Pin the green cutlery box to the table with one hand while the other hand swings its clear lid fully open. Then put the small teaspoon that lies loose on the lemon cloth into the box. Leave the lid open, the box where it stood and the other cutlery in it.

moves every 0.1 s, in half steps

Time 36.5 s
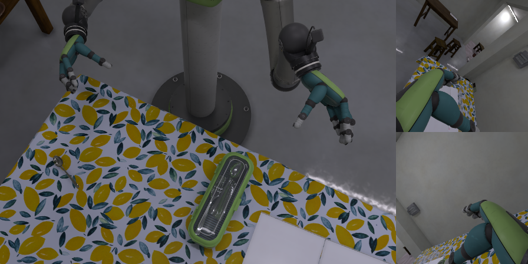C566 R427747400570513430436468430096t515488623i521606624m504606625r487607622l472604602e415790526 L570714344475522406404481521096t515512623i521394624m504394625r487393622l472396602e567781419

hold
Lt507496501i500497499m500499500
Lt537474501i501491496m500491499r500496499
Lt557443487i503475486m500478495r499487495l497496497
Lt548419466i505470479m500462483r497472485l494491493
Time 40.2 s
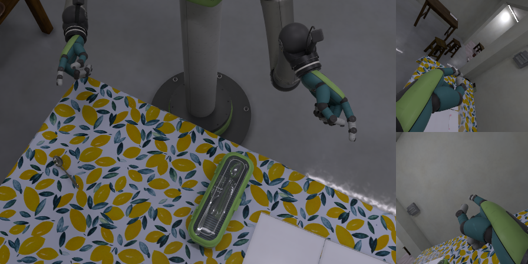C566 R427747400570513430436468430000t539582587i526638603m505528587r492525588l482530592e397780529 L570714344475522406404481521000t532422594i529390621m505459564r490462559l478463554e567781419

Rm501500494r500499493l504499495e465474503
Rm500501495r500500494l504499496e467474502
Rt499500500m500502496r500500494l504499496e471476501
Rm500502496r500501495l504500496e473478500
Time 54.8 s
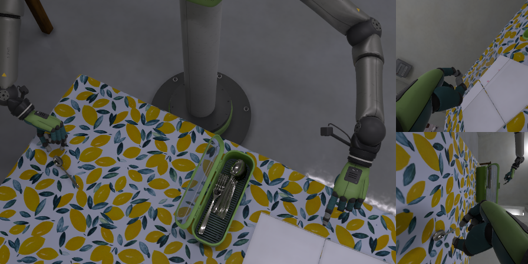C566 R387814372506574434600500509014t515527625i515567625m506543575r490540566l479539559e373730466 L593778316503590456551537578000t532422594i528390621m505459564r490462559l478463554e620752438

R505534479500498500500
R504536478
R503536480
R502530486
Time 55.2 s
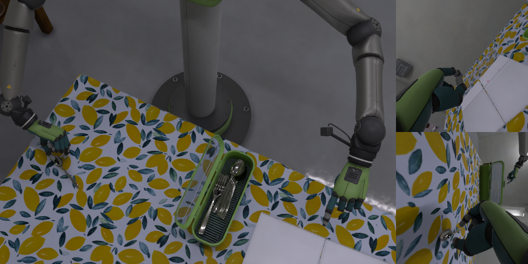C566 R387822368507574434599500510014t515527625i515567625m506543575r490540566l479539559e381738460 L593778316503590456551537578000t532422594i528390621m505459564r490462559l478463554e620752438

R501524492
R501516494
R500510497
hold
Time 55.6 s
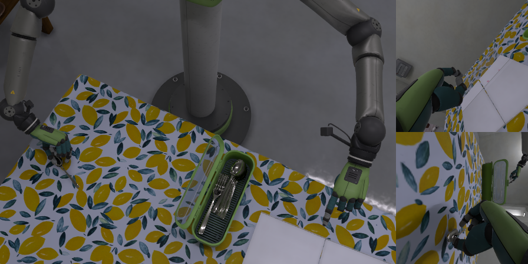C566 R388826366507575434599500510014t515527625i515567625m506543575r490540566l479539559e385742457 L593778316503590456551537578000t532422594i528390621m505459564r490462559l478463554e620752438

hold
hold
R500502500
R500506500
R500510500
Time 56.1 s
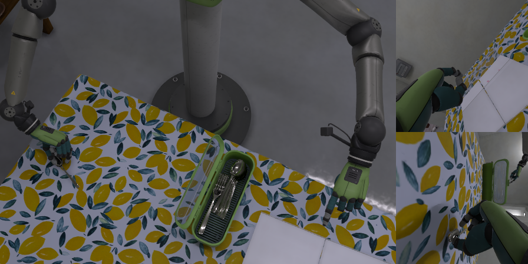C566 R388826366507575434599500510014t515527625i515567625m506543575r490540566l479539559e385742457 L593778316503590456551537578000t532422594i528390621m505459564r490462559l478463554e620752438

R500510500
R500510500
R500510500
R500508500
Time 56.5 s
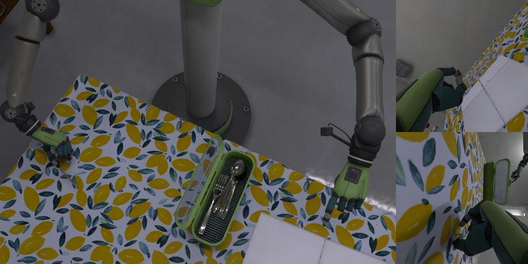C566 R388828366507574434599500510014t514526625i515567625m506543575r490540566l479539559e388745456 L593778316503590456551537578000t532422594i528390621m505459564r490462559l478463554e620752438

R500506500t500500499
R500500500
hold
Rt502499500
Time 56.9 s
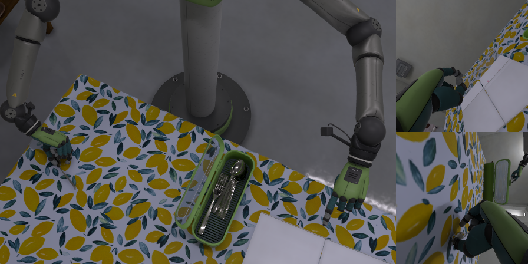C566 R388829366507575434599500510014t514527624i515567625m506543575r490540566l479539559e388745456 L593778316503590456551537578000t532422594i528390621m505459564r490462559l478463554e620752438

R500500500
hold
hold
R497500500t500504500i500496500
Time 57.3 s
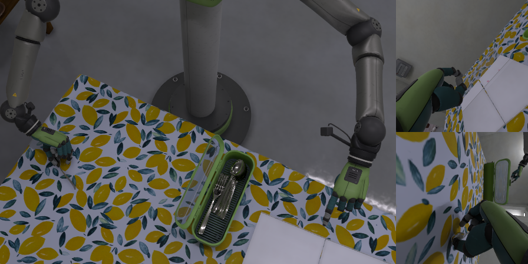C566 R387828366507575434599500510014t515526624i515567625m506543575r490540566l479539559e388745456 L593778316503590456551537578000t532422594i528390621m505459564r490462559l478463554e620752438

R494500499
R494500499i500496500
R494500499t500503500i500496500
R494500499i500496500
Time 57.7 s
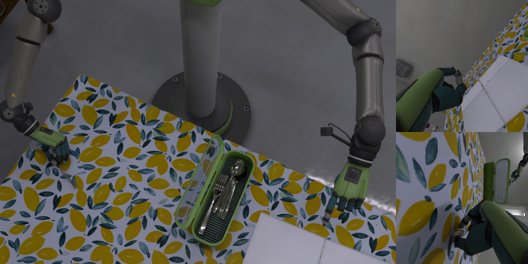C566 R386828366507575434599500510006t515531624i515561625m506543575r490540566l479539559e389745455 L593778316503590456551537578000t532422594i528390621m505459564r490462559l478463554e620752438

R494500499t500503500i500496500
R494500499i500496500
Rt500503500i500496500
R497500500i501495500
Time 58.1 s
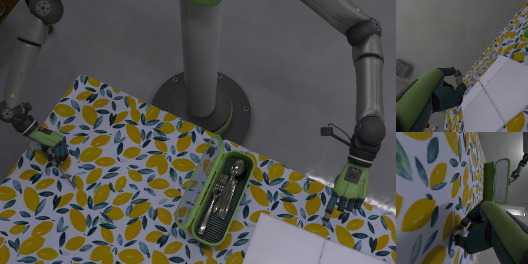C566 R385828366507575434599500510001t514534624i516557626m506543575r490540566l479539559e390746454 L593778316503590456551537578000t532422594i528390621m505459564r490462559l478463554e620752438

Rt501503500i501495500
Rt501503501i501495500
Rt501504499i501494498r500500499
Rt502516495i503482493m500500497r500500498l500500498
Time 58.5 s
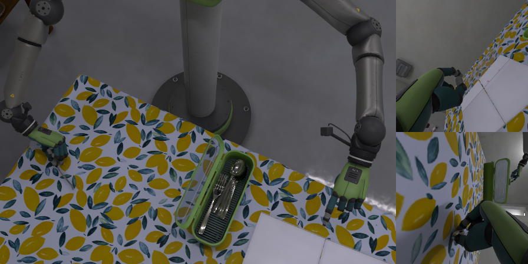C566 R385828366507575434599500510000t515535624i517553626m506543574r490540566l479539559e390746454 L593778316503590456551537578000t532422594i528390621m505459564r490462559l478463554e620752438

Rt503527488i505472486r500500497l500500497
Rt503522491i504478490m500500497r500500497l501500497
R503494500t503521492i503480491m500500497r500500497l501501497
R504478499t503513496i502487495m500500497r500500497
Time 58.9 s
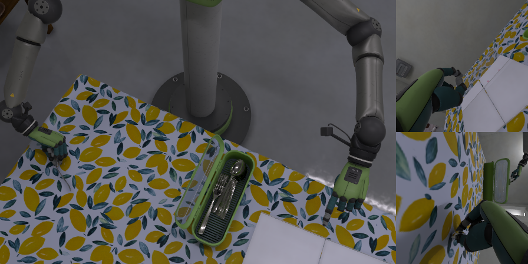C566 R385827366507575434599500510000t513537624i517551625m506543570r491540562l479540555e389746455 L593778316503590456551537578000t532422594i528390621m505459564r490462559l478463554e620752438

R504456499m500500497r500500497l500500498
R509434499m500500497r500500497l500500498
R512428499m500500497r500500497l500500498
R510436497m500500497l500501498
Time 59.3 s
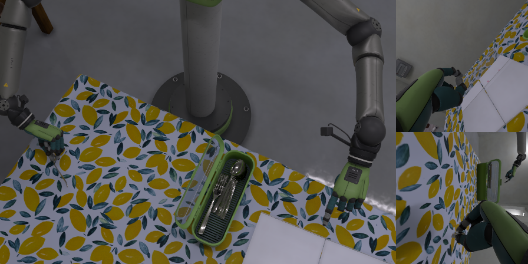C566 R387814366506574434599500510000t513537624i517551625m506543566r491540558l479540553e379734460 L593778316503590456551537578000t532422594i528390621m505459564r490462559l478463554e620752438

R506458498m500500497r499501498
R503482500m500501498l500501499
Rm500501498r500501499l500501499
hold
Rm500501499r500502499
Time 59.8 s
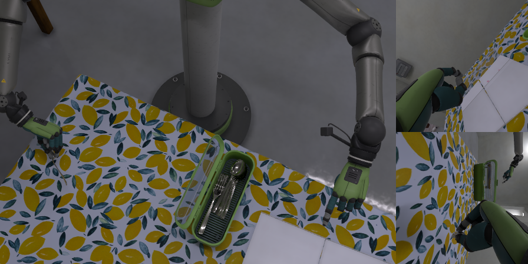C566 R388810366507574434599500510000t513537624i517551625m506544563r490541557l478541551e376730462 L593778316503590456551537578000t532422594i528390621m505459564r490462559l478463554e620752438

R513492498500502500500
R536480496503506498500
R563464494504510495500
R582454490504514495500
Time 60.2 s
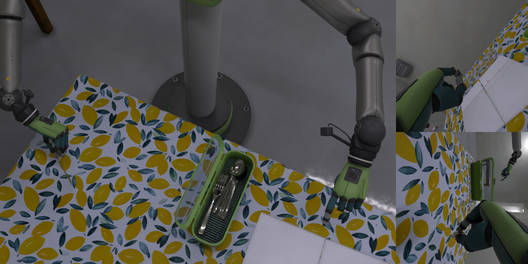C566 R396806365505575435600498506000t513537624i517551625m506545562r490542556l478541551e374725463 L593778316503590456551537578000t532422594i528390621m505459564r490462559l478463554e620752438

R593450489505514494500e494446495
R598448488504514492500
R599450490504516492500
R599450490507516493500
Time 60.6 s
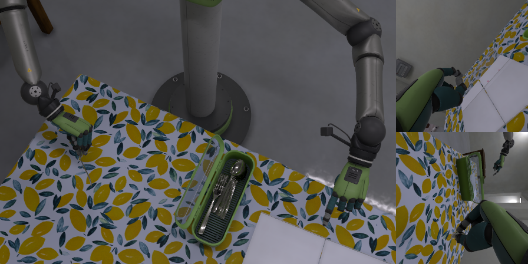C566 R417794362502578437600493494000t513537624i517551625m506545562r490542556l478541551e374714461 L593778316503590456551537578000t532422594i528390621m505459564r490462559l478463554e620752438

R601452489507516493500
R602452488505516494500t503515495i503485494r499501500
R601456489504516492500t503514496i503487495
R602456488504516492500
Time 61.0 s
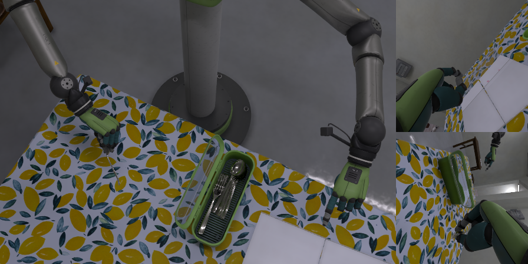C566 R439784360498580440597488481000t512539623i521550626m506545562r490543556l478541551e381703453 L593778316503590456551537578000t532422594i528390621m505459564r490462559l478463554e620752438

R602460488505516494500t504511496i498487494
R604462487505516494500
R605468488507518493500
R608472489506518491500t507511496
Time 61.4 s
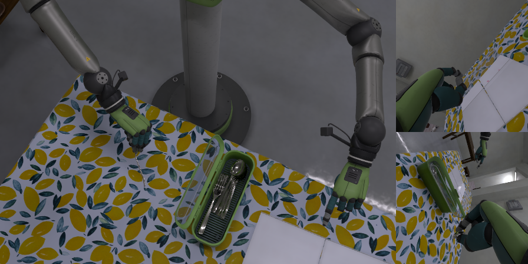C566 R462776358496583445593484468000t511538623i518550625m506545562r489543556l478541551e395691442 L593778316503590456551537578000t532422594i528390621m505459564r490462559l478463554e620752438

R609476490504518492500
R609482490504518492500
R609490490507520493500
R612498491506520491500t507514496i501486494e592500463
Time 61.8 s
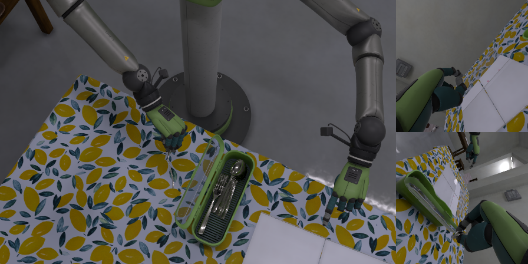C566 R486773356493586450587480454000t511538623i518550625m506545562r489543556l478541551e415685433 L593778316503590456551537578000t532422594i528390621m505459564r490462559l478463554e620752438

R611508493506520491500e574532466
R607520494506520491500t508517494i503484493e561562468
R605532495506520491500t509520492i504481491e555588470
R600544499506520491500t508517494i503483493r500500499e552610477
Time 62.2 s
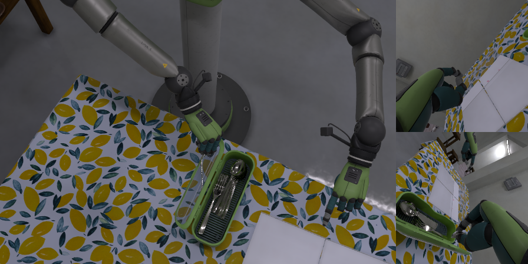C566 R510777355492589456577477440000t512538623i517551625m506545562r489543556l478541551e430697426 L593778316503590456551537578000t532422594i528390621m505459564r490462559l478463554e620752438

R593556502506520491500t508519493i503480491e551628485
R584566503504520492500t508522491i504477489e555638497
R567572504503516493500t509525489i505475487e551634510
R544574503501512494500t509528487i505473484e540620521
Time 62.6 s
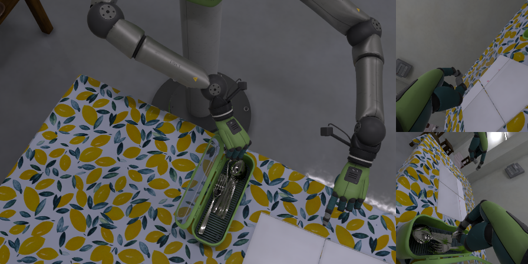C566 R528791356491592462566477429000t511538623i517550625m506545562r490543556l478541551e442725425 L593778316503590456551537578000t532422594i528390621m505459564r490462559l478463554e620752438

R521572502499506496500t510528487e526602526
R507568503499502498500i505474485e514590529
R498560501t510524490i504476488e509578530
R497548500t510521492i504479490e507562527
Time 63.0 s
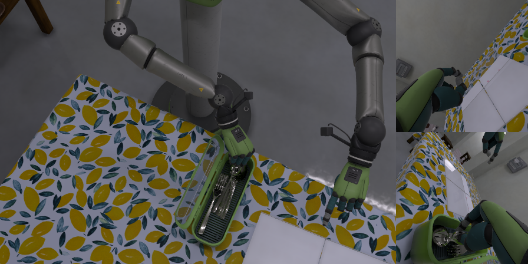C566 R531806356491592463563476426000t511539623i517550625m506545562r490543556l478541551e447745431 L593778316503590456551537578000t532422594i528390621m505459564r490462559l478463554e620752438

R499534498t509513496i502486494e508544521
R500524500t509512496i502487495e506530515
R500516500e504520509
R500506500
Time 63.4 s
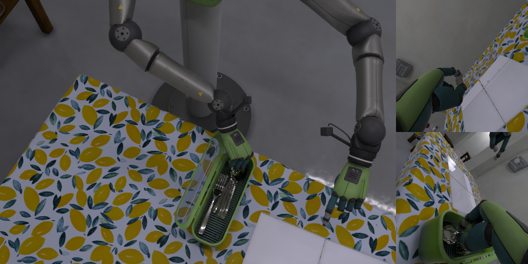C566 R531812356491592462563476426000t513538624i518551626m506545562r490543556l478541551e448752435 L593778316503590456551537578000t532422594i528390621m505459564r490462559l478463554e620752438

hold
hold
hold
Rt504506498i500493497
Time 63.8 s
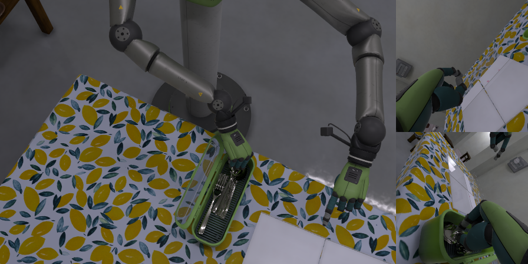C566 R531812356491592462563476426000t513538624i518551626m506545562r490543556l478541551e448752435 L593778316503590456551537578000t532422594i528390621m505459564r490462559l478463554e620752438

Rt500501500i500499500
Rt500499500i500501500
Rt500499500i500502500
Rt501498500i500502500
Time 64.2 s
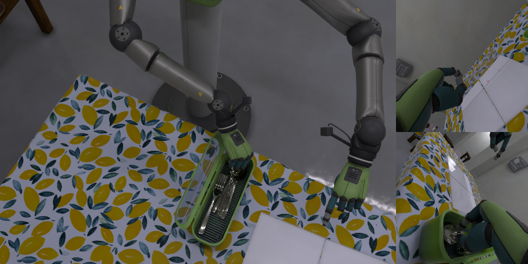C566 R531812356491592462563476426000t513536624i518553626m506545562r490543556l478541551e448752435 L593778316503590456551537578000t532422594i528390621m505459564r490462559l478463554e620752438

Rt501498500i500503500
Rt501492500i499511500m500499504r500499504l500500502
Rt501489500i498514500m500498507l500499503
Rt501492500m500498507r500498507l501498506
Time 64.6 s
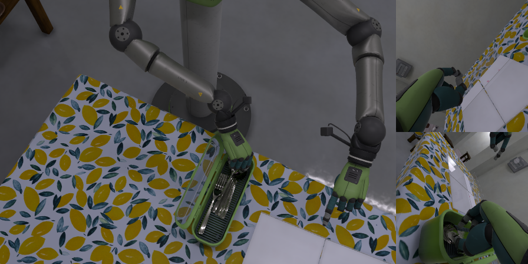C566 R531812356491592462563476426013t514527624i516565626m506543568r490542559l478541553e448752435 L593778316503590456551537578000t532422594i528390621m505459564r490462559l478463554e620752438

Rt501497500i498505500m500500504
Rm500501504r500500503l500500503
Rm500500502r500500502l500500502
Rm500500502r500500502l500500502
